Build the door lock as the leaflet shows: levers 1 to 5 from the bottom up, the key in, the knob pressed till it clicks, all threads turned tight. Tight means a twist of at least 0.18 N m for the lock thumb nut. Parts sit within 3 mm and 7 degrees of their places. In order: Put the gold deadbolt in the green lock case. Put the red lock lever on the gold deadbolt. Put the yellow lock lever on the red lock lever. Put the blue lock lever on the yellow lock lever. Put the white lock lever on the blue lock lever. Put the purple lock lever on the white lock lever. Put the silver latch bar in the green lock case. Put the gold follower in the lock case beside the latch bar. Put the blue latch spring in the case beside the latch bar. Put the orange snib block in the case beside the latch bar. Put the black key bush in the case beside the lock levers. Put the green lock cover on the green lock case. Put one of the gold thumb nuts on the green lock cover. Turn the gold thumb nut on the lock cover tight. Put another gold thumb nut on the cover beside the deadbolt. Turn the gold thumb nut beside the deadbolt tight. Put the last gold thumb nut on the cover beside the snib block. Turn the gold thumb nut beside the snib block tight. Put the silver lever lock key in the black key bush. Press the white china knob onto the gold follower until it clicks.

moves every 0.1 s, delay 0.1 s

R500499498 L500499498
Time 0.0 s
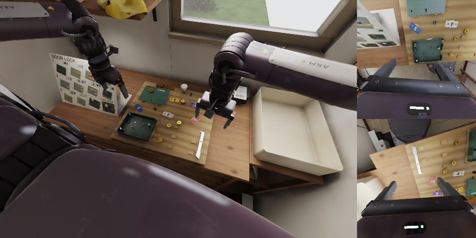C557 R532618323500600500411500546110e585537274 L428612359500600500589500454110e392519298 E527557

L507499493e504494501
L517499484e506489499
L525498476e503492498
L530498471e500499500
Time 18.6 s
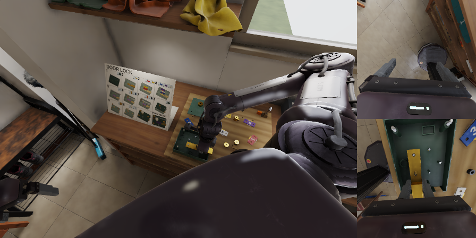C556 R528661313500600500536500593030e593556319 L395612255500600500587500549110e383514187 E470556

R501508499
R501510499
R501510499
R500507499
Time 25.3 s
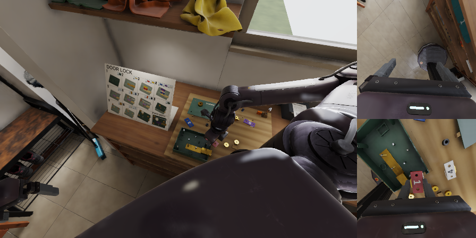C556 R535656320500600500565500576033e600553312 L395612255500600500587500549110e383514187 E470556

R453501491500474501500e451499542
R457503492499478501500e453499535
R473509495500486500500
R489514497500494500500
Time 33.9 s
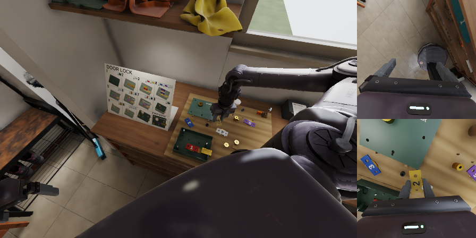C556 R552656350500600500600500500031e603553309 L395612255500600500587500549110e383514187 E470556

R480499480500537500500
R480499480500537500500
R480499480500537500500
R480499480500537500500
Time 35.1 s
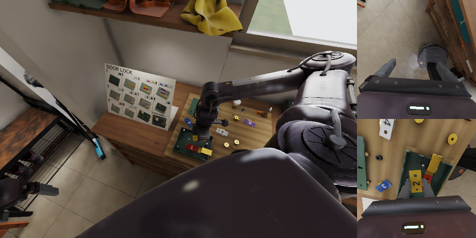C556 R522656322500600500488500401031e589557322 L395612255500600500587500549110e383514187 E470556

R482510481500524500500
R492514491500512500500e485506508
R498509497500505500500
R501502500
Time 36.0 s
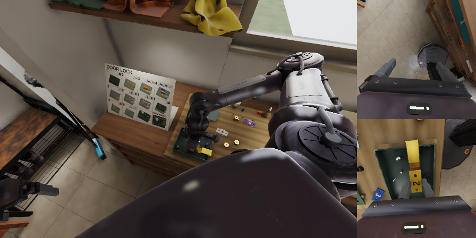C556 R517661317500600500465500406031e583560326 L395612255500600500587500549110e384514187 E470556

hold
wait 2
R501501500
R500503500
R500505499
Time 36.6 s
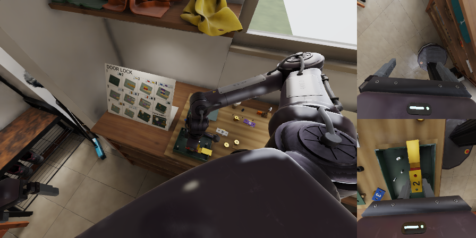C556 R517661318500600500465500406031e583560326 L395612255500600500587500549110e384514187 E470556

R501506499
R501504499
hold
hold
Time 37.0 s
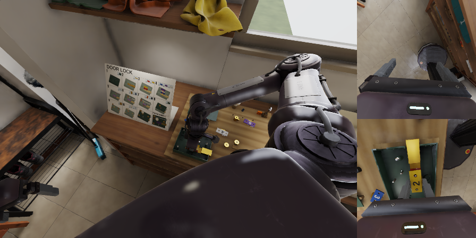C556 R517664317500600500465500406031e582561327 L395612255500600500587500549110e384514187 E470556

R501505499
R501511499
R501509500
R501505500500500500510
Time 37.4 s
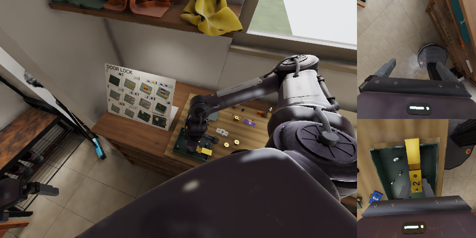C556 R517667317500600500465500406031e582562327 L395612255500600500587500549110e384514187 E470556

R501502499500500500508
hold
hold
R500500499
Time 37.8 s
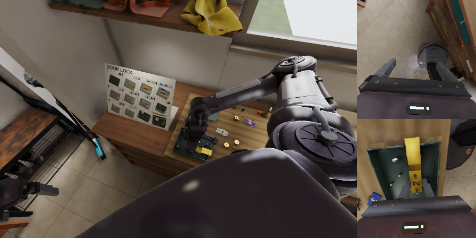C556 R517668317500600500465500406039e582562327 L395612255500600500587500549110e384514187 E470556

hold
R500498500
R501491499
R501483501500501500509
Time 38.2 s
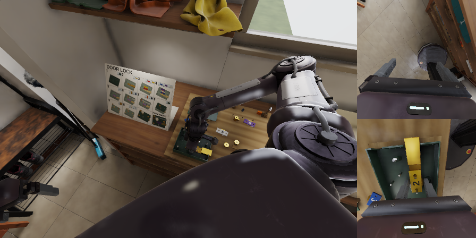C556 R517666317500600500465500406039e582562327 L395612255500600500587500549110e384514186 E470556

R500475510500506500500
R500472522501512500500
R500480536500518500500
R499490547500522500500e497492503
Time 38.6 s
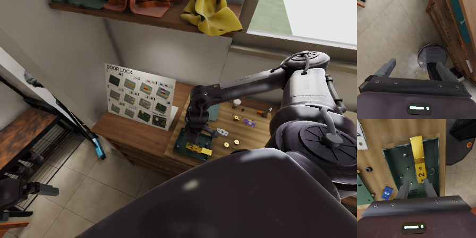C556 R517656327500600500449500414048e585558326 L395612255500600500587500549110e384514187 E470556

R499496553500525500500
R499500552500526500500
R499506549500524500500
R499512544501520500500
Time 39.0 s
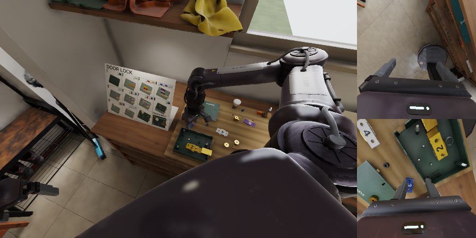C556 R517656350500600499421500439048e580557328 L395612255500600500587500549110e384514186 E470556

R500517529501514500500
R500517512501508500500
R500510503
R501503499
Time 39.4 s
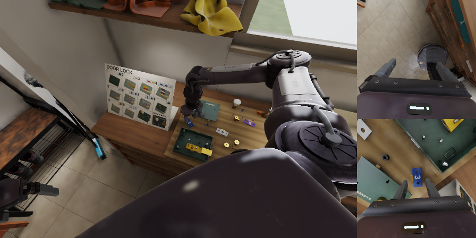C556 R517663358500600500413500451048e576560330 L395612254500600500587500549110e384514186 E470556

hold
hold
R500510499
R500519500e492504503
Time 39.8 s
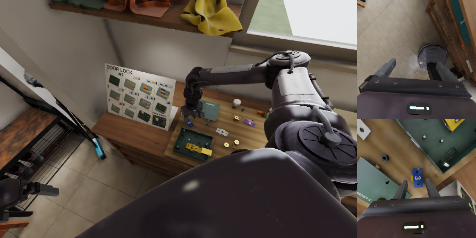C556 R516665359500600500413500451048e576561330 L395612255500600500587500549110e384514186 E470556

R500518499
R500510499500501500476
hold
R501500499
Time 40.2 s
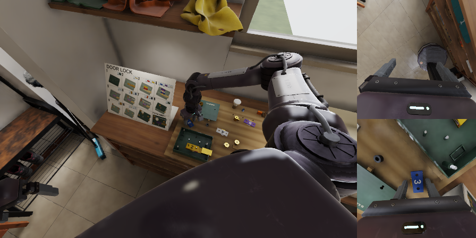C556 R516670358500600500412500452048e574562331 L395612254500600500587500549110e384514186 E470556

hold
hold
hold
R500499499500498500500
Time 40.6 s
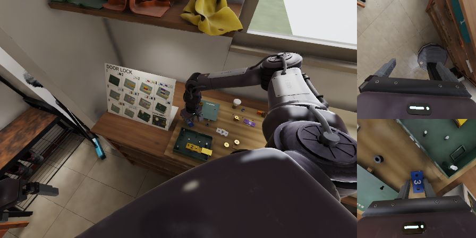C556 R516670359500600500412500452035e574562331 L395612254500600500587500549110e384514186 E470556

R500494499500491500500
R500487498500483500500
R501482495500474500500
R501479493500466500500
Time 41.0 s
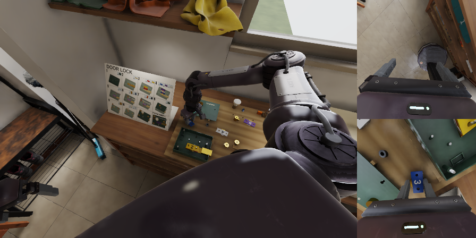C556 R516666358500600500428500431035e575560330 L395612254500600500587500549110e384514186 E470556

R501480490500463500500
R501483488500462500500e505487499
R501487487500461500500
R501489486500461500500
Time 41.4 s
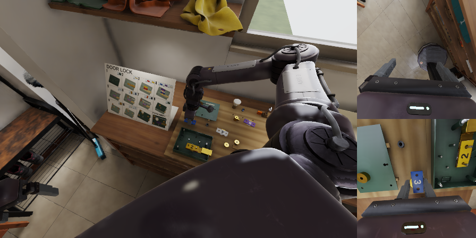C556 R516658353500600500478500402035e578555329 L395612254500600500587500549110e384514186 E470556

R501491484500462500500
R501493484500462500500
R501495484500461500500
R500496484500461500500e501494500
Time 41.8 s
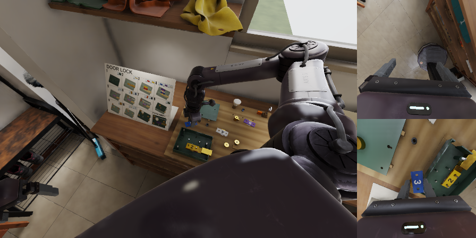C556 R517655346500600500537500407035e580553328 L395612254500600500587500549110e384514186 E470556

R500496484500462500500e500495500
R501497484500462500500e501495500
R502499483500461500500
R501499484500461500500
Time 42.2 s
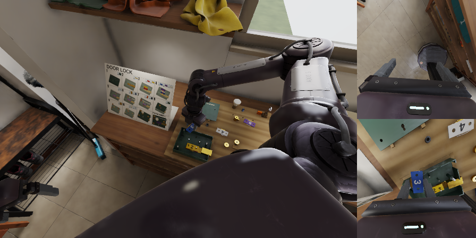C556 R517655339500600500583500444035e581551328 L395612255500600500587500549110e384514186 E470556

R501499484500462500500
R501499483500462500500
R501499483500461500500e498496501
R501499483500461500500e497495502
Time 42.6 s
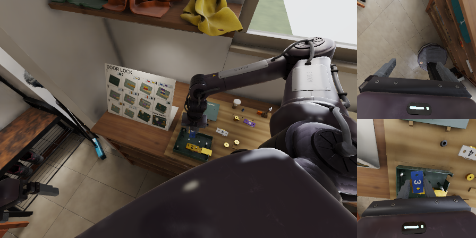C556 R517655332500600500600500500035e582550328 L395612255500600500587500549110e384514186 E470556

R500500482500462500500
R500501482500462500500
R501502481500461500500
R502504480500461500500
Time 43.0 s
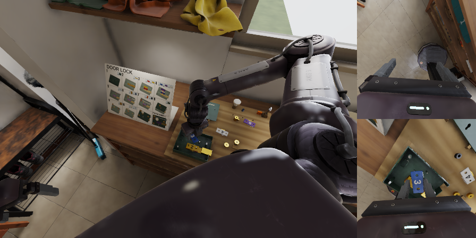C556 R517655325500600500583500556035e581550328 L395612255500600500587500549110e384514186 E470556

R502507481500462501500e499507501 Le500499503
R501510482500464501500e498508500
R501511487500472500500
R500510493500481500500
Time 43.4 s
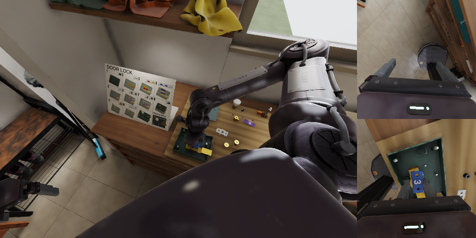C556 R517660318500600500544500590035e580553329 L395612255500600500587500549110e383514187 E470556

R500506497500490500500
hold
hold
hold
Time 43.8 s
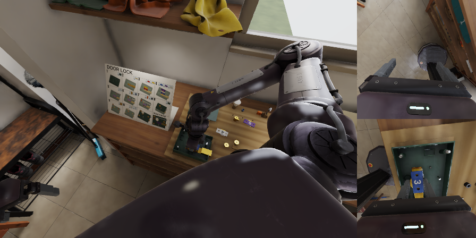C556 R517662317500600500536500593035e579554329 L395613255500600500587500549110e384514187 E470556

R501500500
R500502500
R500505499
R501506499
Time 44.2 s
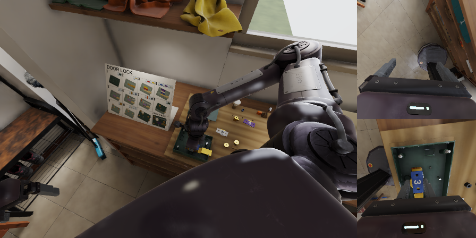C556 R517663317500600500536500593035e579554329 L395613255500600500587500549110e384514187 E470556

R501504499
hold
hold
hold
R501503499
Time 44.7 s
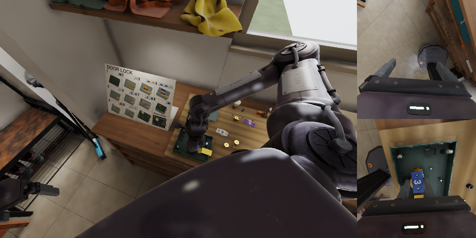C556 R517664317500600500536500593035e579555329 L395613255500600500587500549110e384514187 E470556

R501507499e500508500
R501507499e500508500
R501504499500500500510e500505500
R501502499500499500508e500503500
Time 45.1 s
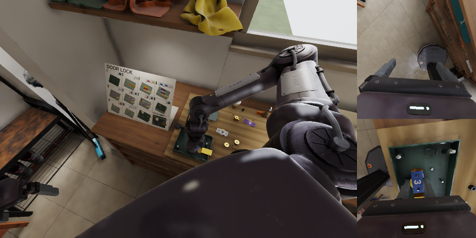C556 R517666317500600500536500593035e579557329 L395612255500600500587500549110e384514186 E470556

hold
hold
hold
R500499500
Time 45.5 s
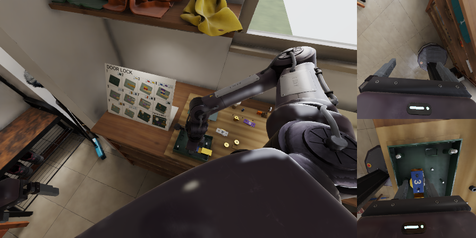C556 R517667317500600500535500594044e579558329 L395612255500600500587500549110e384514187 E470556

R500498500
R500491500
R503483500
R512477505500501500500
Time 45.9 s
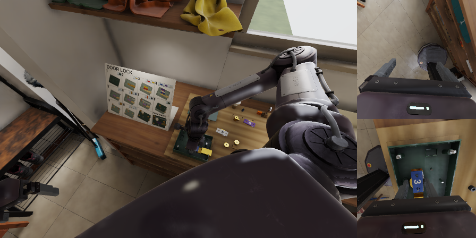C556 R517664317500600500535500594043e580556328 L395612255500600500587500549110e384514187 E470556

R522475511500502500503
R534482517500503500500
R543491523500504500500
R546497525500504500500
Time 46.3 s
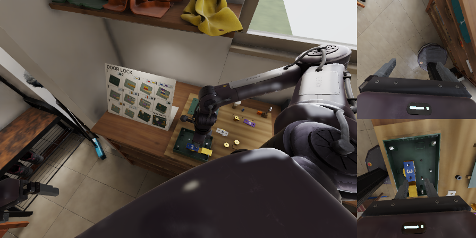C556 R528655323500600500538500592043e597553316 L395612255500600500587500549110e384514187 E470556

R546499525500504500503
R545500524500504500500
R544502524500504499500
R543507523500503499500
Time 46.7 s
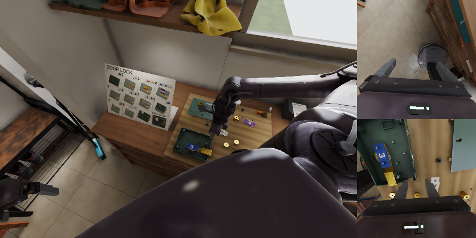C556 R548655334499600500544501590046e608553302 L395612255500600500587500549110e383514187 E470556

R539512521501503500500
R525516513
R511517505
R503510501
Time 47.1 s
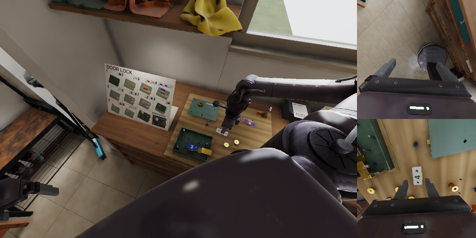C556 R562661341499600500547500588046e609553300 L395612255500600500587500549110e383514187 E470556

hold
hold
hold
hold
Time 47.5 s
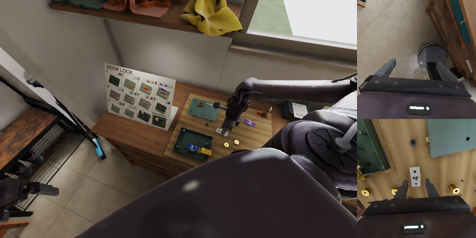C556 R563663342500600500547500588046e609553300 L395612255500600500587500549110e383514187 E470556

R500500499
R499506499
R498515499
R498518499
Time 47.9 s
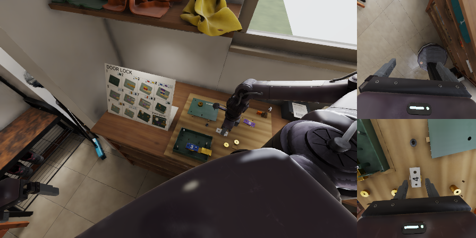C556 R562667342500600500547500588046e608553302 L395612255500600500587500549110e383514187 E470556

R499514500
R500507499500500500475
R500502499
hold
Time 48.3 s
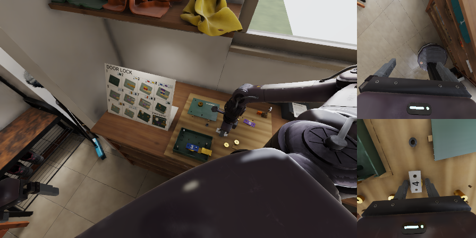C556 R562671342500600500547500588046e606554304 L395612255500600500587500549110e383514187 E470556

hold
hold
hold
hold
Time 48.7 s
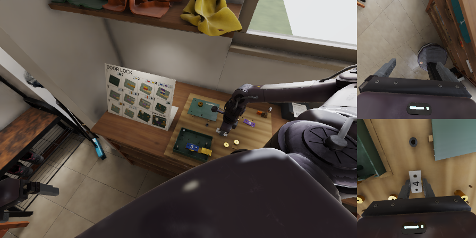C556 R562671342500600500547500588032e606554304 L395612255500600500587500549110e383514187 E470556

hold
R500495499500504500500
R499488498500511500500
R495481496500521500500
R490477493500529500500
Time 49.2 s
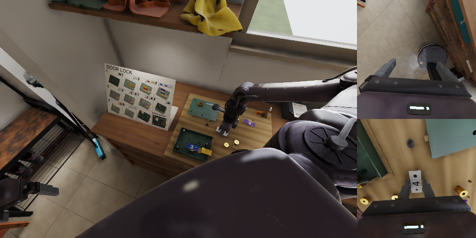C556 R561666341500600500562500578032e608553302 L395612255500600500587500549110e383514187 E470556

R486478491500534500500
R483483490500536500500
R482487489500537500500
R481491489499537500500
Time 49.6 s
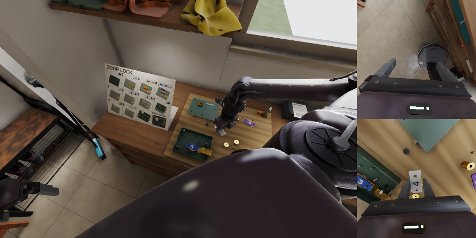C556 R554658337500600500594500535032e608553302 L395612255500600500587500549110e383514187 E470556

R481494488499537500500
R481495488500537500500
R481496488500537500500
R482497489500537500500
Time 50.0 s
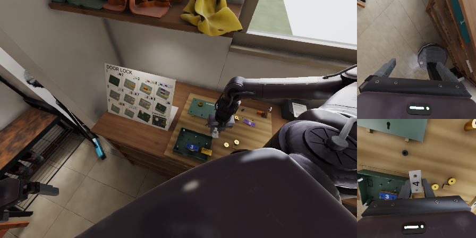C556 R545656333500600500598500480032e605553306 L395612255500600500587500549110e383514187 E470556

R482498489500537500500
R482499489500537500500e489500515
R482499488500537500500e487499516
R481499489500537500500e486500516
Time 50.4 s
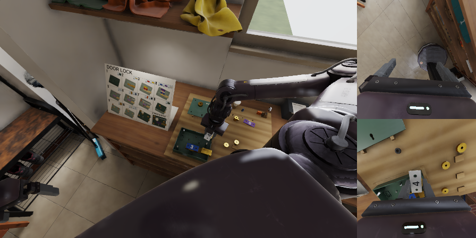C556 R537656328500600500572500430032e601553311 L395612255500600500587500549110e383514187 E470555

R481499488500537500500e486501516
R481499487500537500500e483502516
R480499488500537500500e482501517
R478499487500538501500
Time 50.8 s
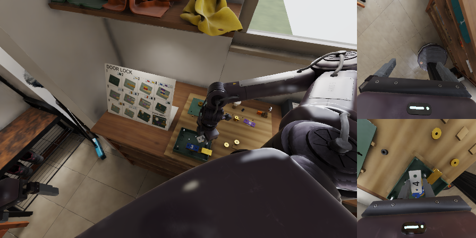C556 R528656323500600500523500403032e594554318 L395612255500600500587500549110e384514187 E470556

R476501486500537501500
R476503485499536500500
R480507488500529500500
R489512493500518500500
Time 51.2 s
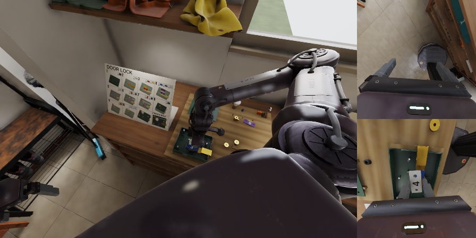C556 R518658318500600500472500404032e585557326 L395612255500600500587500549110e384514187 E470556

R496512496500508500500
R500505498500503501500
hold
hold
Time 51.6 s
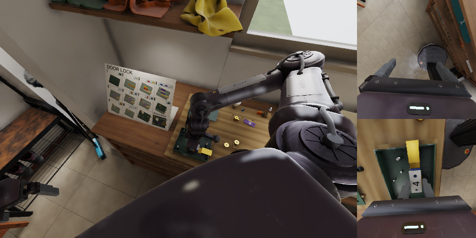C556 R517661317500600500464500407032e583559326 L395612255500600500587500549110e384514187 E470556

hold
R500501500
R500503500
R500505499
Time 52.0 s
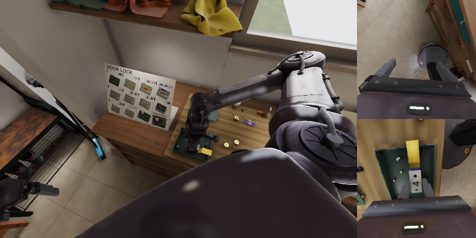C556 R517662317500600500464500407032e583559326 L395612255500600500587500549110e384514187 E470556

R501506499
R501504499
hold
hold
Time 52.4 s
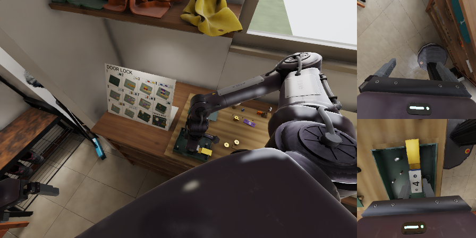C556 R517664317500600500464500407032e582560327 L395612255500600500587500549110e384514187 E470556

R501504499
R501507499500500500510
R501505499500500499508
hold
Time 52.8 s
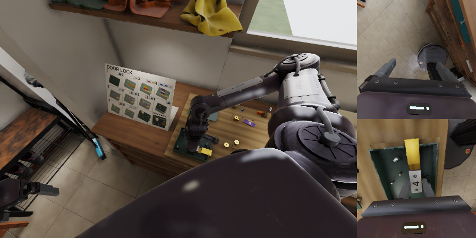C556 R517666317500600500465500406032e581561327 L395612255500600500587500549110e384514187 E470556

hold
hold
hold
R500498500
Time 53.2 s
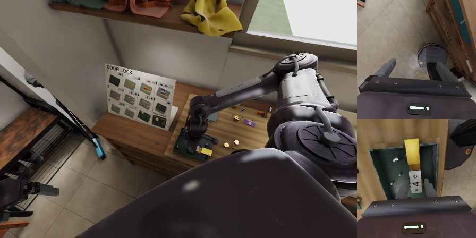C556 R517666317501600500465500407040e581561327 L395612255500600500587500549110e384514187 E470556

R500491500
R502484500500500501538e505491498
R511479503500504501500
R521478508500510500500
